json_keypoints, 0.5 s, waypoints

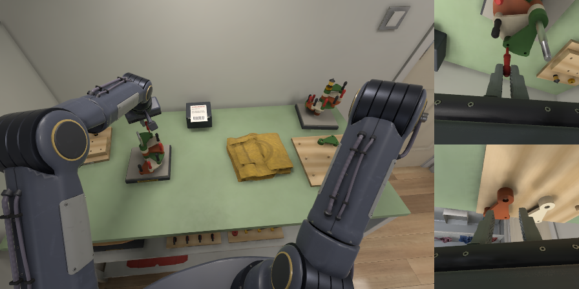R 345 -695 68, 11 -53 -84, 98 20 0, 36. L 671 80 189, 40 9 -91, -21 98 0, 10. Base. Head -15 49. Camera 48 -22 729, 63 -17 -76, -27 -96 0
{"right": {"points": [332.1, -631.1, 168.4, 317.5, -700.5, 67.7, 372.5, -689.0, 67.5]}, "left": {"points": [622.5, 69.6, 298.5, 667.3, 95.1, 189.1, 673.8, 65.4, 189.1]}, "base": [0.0, 0.0, 0.000], "head": [-0.269, 0.859]}

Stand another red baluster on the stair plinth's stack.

{"right": {"points": [332.0, -631.3, 168.9, 317.4, -700.7, 68.1, 372.4, -689.3, 67.9]}, "left": {"points": [626.8, 64.3, 297.4, 670.1, 89.2, 187.8, 674.6, 69.0, 186.9]}, "base": [0.1, 0.0, 0.000]}
